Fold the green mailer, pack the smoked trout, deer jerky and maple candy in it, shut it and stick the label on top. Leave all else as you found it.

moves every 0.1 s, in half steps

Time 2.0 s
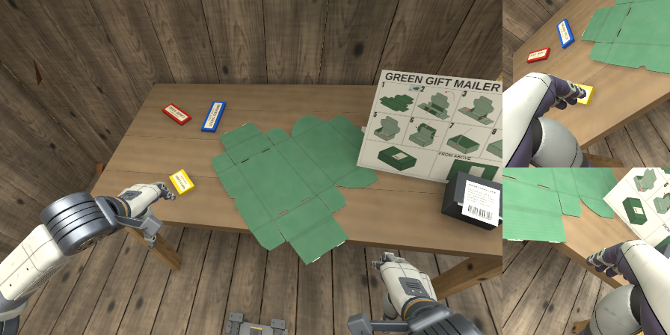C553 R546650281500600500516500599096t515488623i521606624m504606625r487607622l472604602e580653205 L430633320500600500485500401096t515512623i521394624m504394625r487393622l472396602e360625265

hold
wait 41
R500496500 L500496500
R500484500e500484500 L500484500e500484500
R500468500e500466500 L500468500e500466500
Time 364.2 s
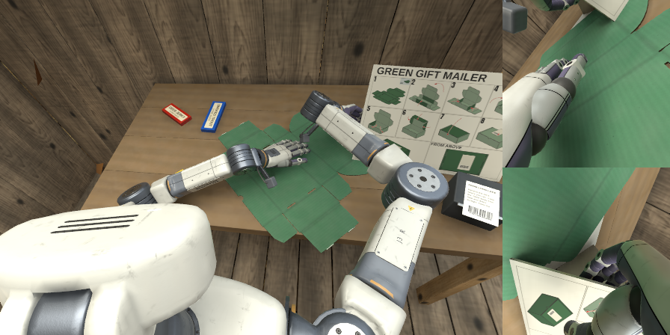C553 R570661399582545464516543589047t515516625i522577625m504578625r488578621l473581609e566625324 L506683385519597514421524443029t555396574i527357597m504347602r482355598l460377585e399661347

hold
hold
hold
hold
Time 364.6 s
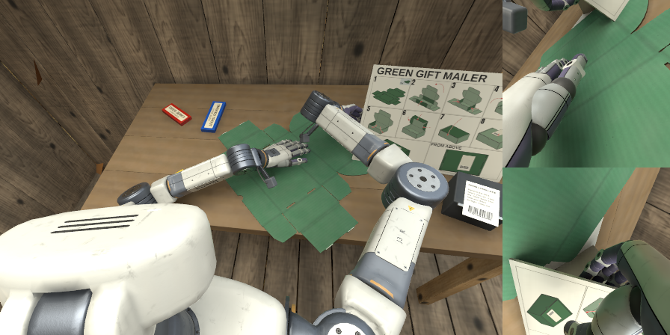C553 R570661399582545464516543589047t515516625i522577625m504578625r488578621l473581609e566625324 L506683385519597514421524443029t555396574i527357597m504347602r482355598l460377585e399661347

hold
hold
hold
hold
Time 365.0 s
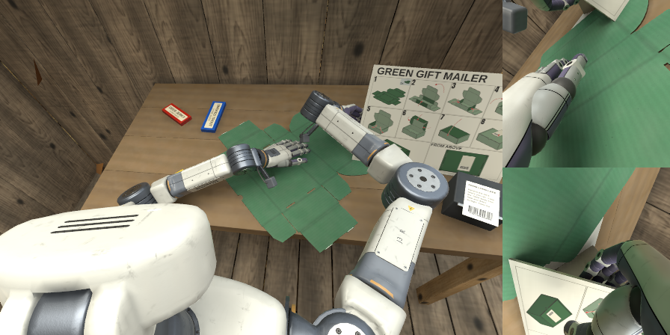C553 R570661399582545464516543589047t515516625i522577625m504578625r488578621l473581609e566625324 L506683385519597514421524443029t555396574i527357597m504347602r482355598l460377585e399661347

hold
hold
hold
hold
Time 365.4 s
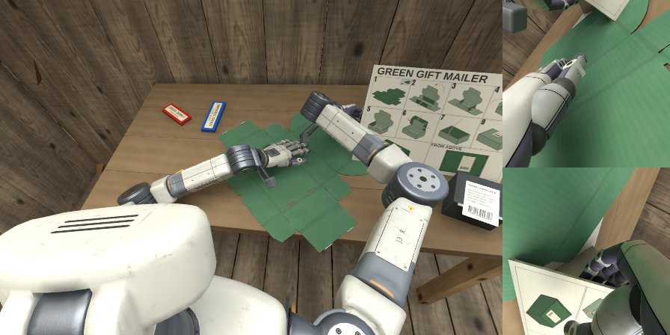C553 R570661399582545464516543589047t515516625i522577625m504578625r488578621l473581609e566625324 L506683385519597514421524443029t555396574i527357597m504347602r482355598l460377585e399661347

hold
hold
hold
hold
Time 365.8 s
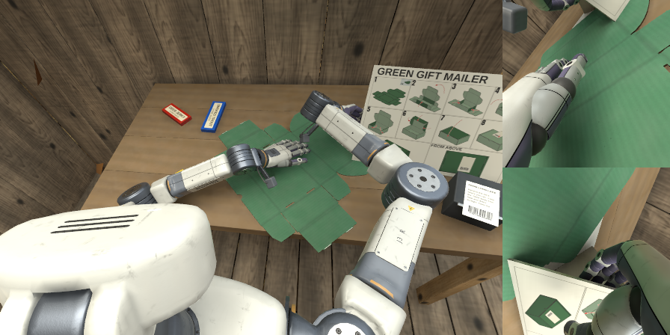C553 R570661399582545464516543589047t515516625i522577625m504578625r488578621l473581609e566625324 L506683385519597514421524443029t555396574i527357597m504347602r482355598l460377585e399661347

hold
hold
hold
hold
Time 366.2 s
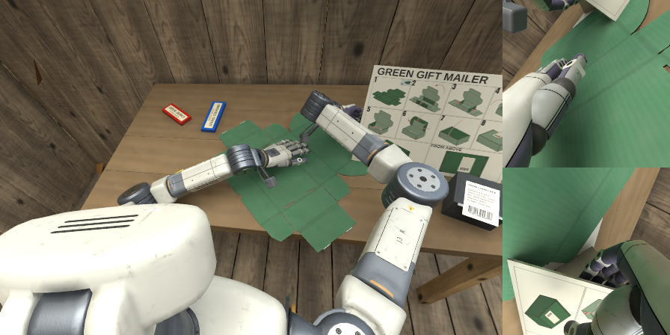C553 R570661399582545464516543589047t515516625i522577625m504578625r488578621l473581609e566625324 L506683385519597514421524443029t555396574i527357597m504347602r482355598l460377585e399661347

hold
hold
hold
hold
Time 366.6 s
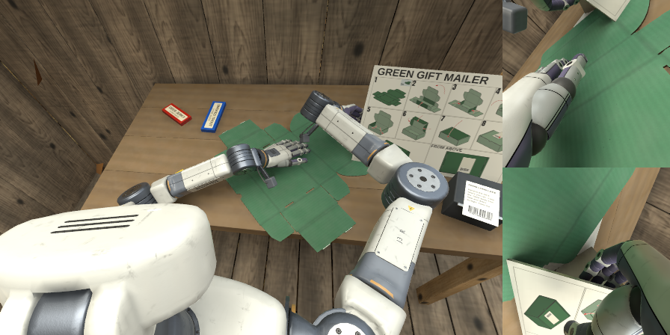C553 R570661399582545464516543589047t515516625i522577625m504578625r488578621l473581609e566625324 L506683385519597514421524443029t555396574i527357597m504347602r482355598l460377585e399661347

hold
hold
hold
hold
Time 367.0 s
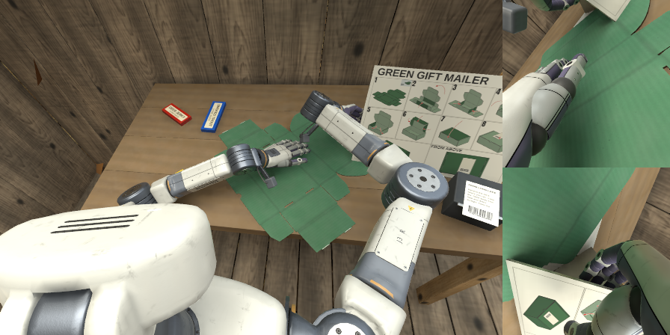C553 R570661399582545464516543589047t515516625i522577625m504578625r488578621l473581609e566625324 L506683385519597514421524443029t555396574i527357597m504347602r482355598l460377585e399661347

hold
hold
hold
Rt500506499i499495500m500495500r500495500l500494500
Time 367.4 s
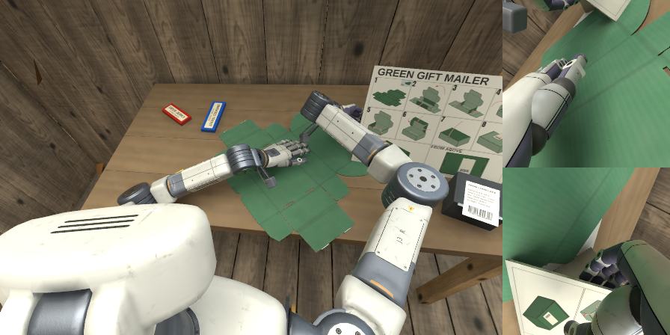C553 R570661399582545464516543589047t515516625i522577625m504578625r488578621l473581609e566625324 L506683385519597514421524443029t555396574i527357597m504347602r482355598l460377585e399661347

hold
Rt500505500i500495500m500495500r500495500l500494500
Rt500503500i500496500m500495500r500495500l500494500
Rt500503500i500496500m500495500r500495500l500495500
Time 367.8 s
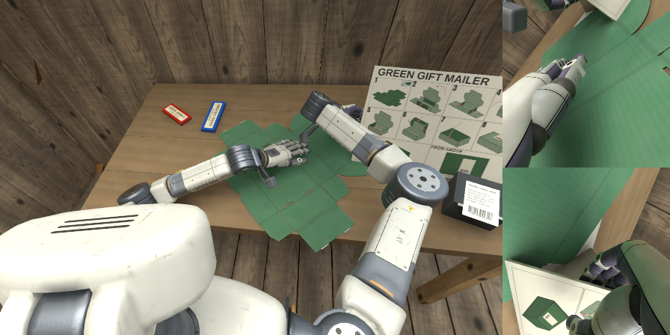C553 R570661399582545464516543589033t515522624i521570625m504570625r488571622l473572609e566625324 L506683385519597514421524443029t555396574i527357597m504347602r482355598l460377585e399661347

Rt500504500i500496500m500495500r500495500l500495500
Ri500496500m500495500r500495500l500495500
Rt500504500i500496500m500495500r500495500l500495500
Rt500504500i500496500m500495500r500495500l500495500
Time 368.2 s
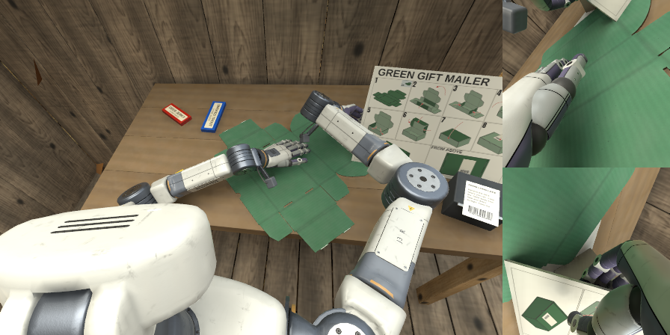C553 R570661399582545464516543589023t515527624i521565625m504564625r488564622l473565609e566625324 L506683385519597514421524443029t555396574i527357597m504347602r482355598l460377585e399661347

Rt500504500i500496500m500495500r500495500l500496500
Rt500504500i500496500m500495500r500495500
Rt500504500i500496500m500495500r500495500l500501500
Rt500504500i500495500m500498500r500499500
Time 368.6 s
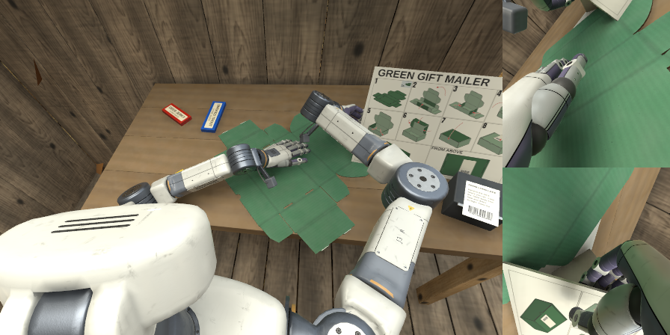C553 R570661399582545464516543589013t516532624i521560625m504559626r488559622l473564609e566625324 L506683385519597514421524443029t555396574i527357597m504347602r482355598l460377585e399661347

Rt499504500i500495500m500501500r500501500
Rt499504500i500495500
Rt500505500i500499500
Rt500505500i500501500
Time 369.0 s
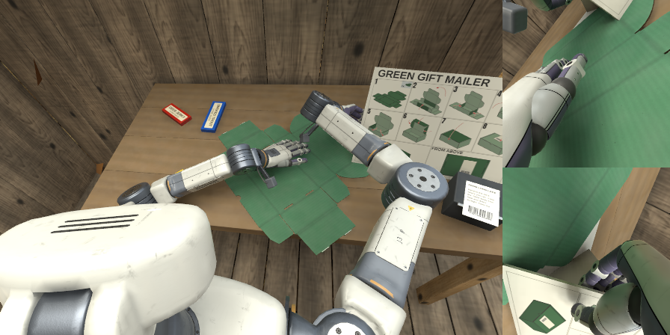C553 R570661399582545464516543589007t515537624i521557626m504560626r488561622l473565609e566625324 L506683385519597514421524443029t555396574i527357597m504347602r482355598l460377585e399661347

Rt500505500
Rt500504500
Rt500502500i500498500m500499500r500499500
Rt501506498i500494498m500497499r500498499
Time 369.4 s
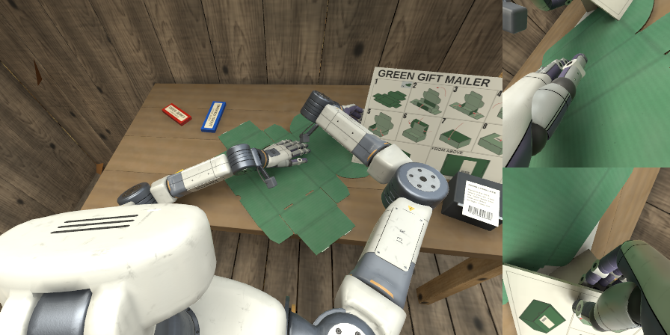C553 R570661399582545464516543589003t515541625i521557626m504560625r488560622l473565609e566625324 L506683385519597514421524443029t555396574i527357597m504347602r482355598l460377585e399661347

Rt501513495i500490497m500495498
Rt502521490i499487495m500493497r500497499l500499500
hold
Ri499487495
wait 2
Rt502519492
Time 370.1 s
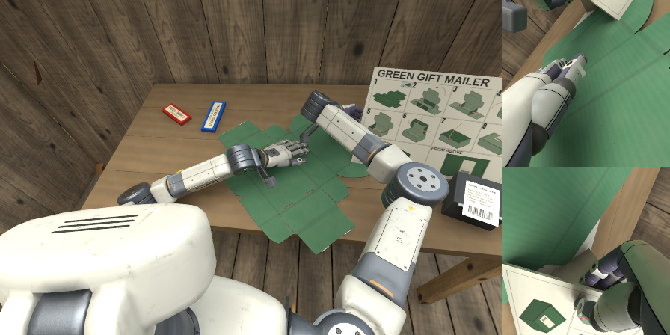C553 R570661399582545464516543589000t515543623i522556626m504557624r487558621l473564609e566625324 L506683385519597514421524443029t555396574i527357597m504347602r482355598l460377585e399661347

hold
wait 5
R501502498
R507502493
R513500487
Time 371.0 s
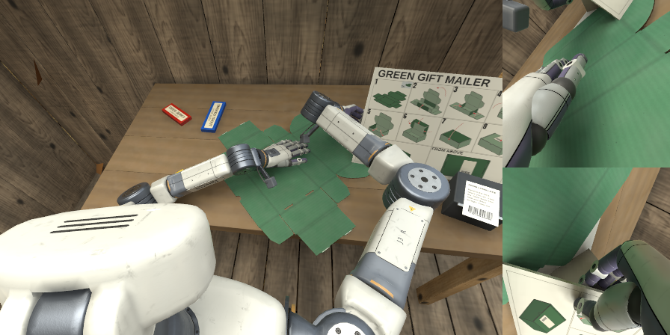C553 R570661399582545464515543589000t515543623i522556626m504557624r487558621l473564609e567625324 L506683385519597514421524443029t555396574i527357597m504347602r482355598l460377585e399661347

R518500483
R517500485
R511500490
Rt502518492r501497499
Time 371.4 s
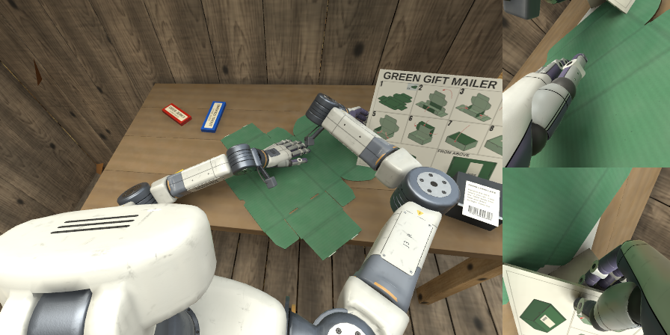C553 R573661396582545464516543589000t515543623i522556626m504557624r487558621l473564609e570625321 L506683385519597514421524443029t555396574i527357597m504347602r482355598l460377585e399661347

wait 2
Rt501509496i499493497m500498499r500499500
Rt499500500i500501500m500500501r499500500
Rt500498500i500502500m500502500r500502500l500502500
Rt500497500i500504500m500504500r500505500l500505500
Rt500488500i500510500m500511500r500511500l500511500
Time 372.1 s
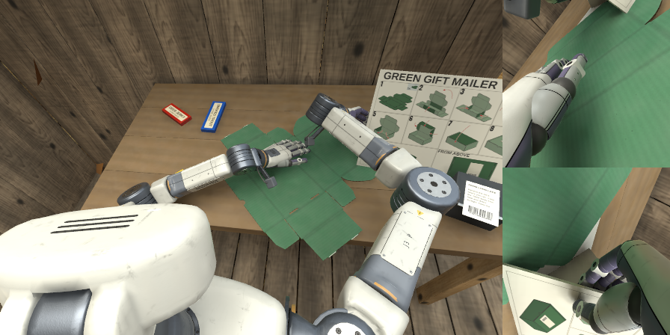C553 R573661396582545464516543589005t515540624i522559625m504560625r488562621l473567609e570625321 L506683385519597514421524443029t555396574i527357597m504347602r482355598l460377585e399661347

Rt500474500i500521500m500522500r500519500l499521500
Rt500473501i500522500r500521500l500517501
Rt500482500i499515500m500513500r500513500l500508500
hold
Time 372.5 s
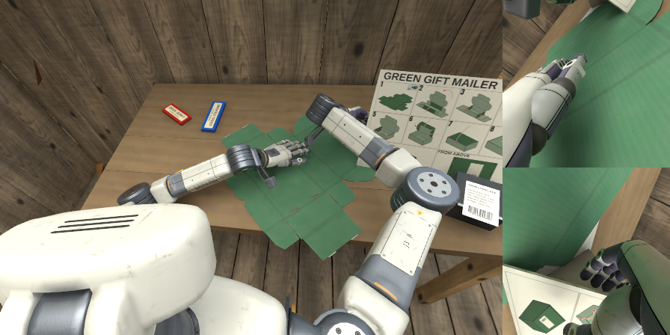C553 R573661396582545464516543589054t515512624i521582626m504582625r488583621l473585610e570625321 L506683385519597514421524443029t555396574i527357597m504347602r482355598l460377585e399661347

Rl500499499
hold
Rt500499500
hold
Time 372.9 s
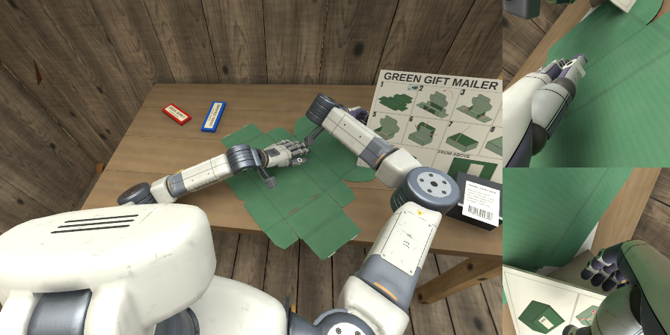C553 R573661396582545464516543589057t515511624i521583626m504583625r488583621l473585609e570625321 L506683385519597514421524443029t555396574i527357597m504347602r482355598l460377585e399661347

hold
hold
hold
hold
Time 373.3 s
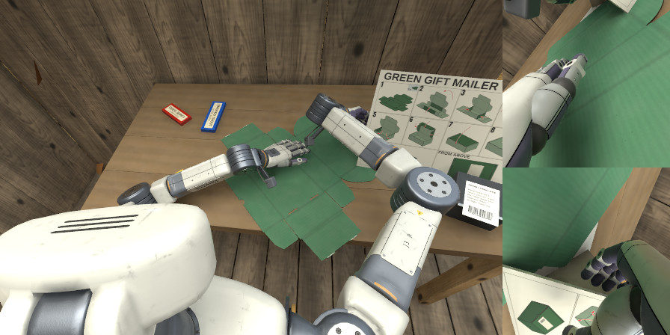C553 R573661396582545464516543589057t515511624i521583626m504583625r488583621l473585609e570625321 L506683385519597514421524443029t555396574i527357597m504347602r482355598l460377585e399661347

hold
hold
hold
hold
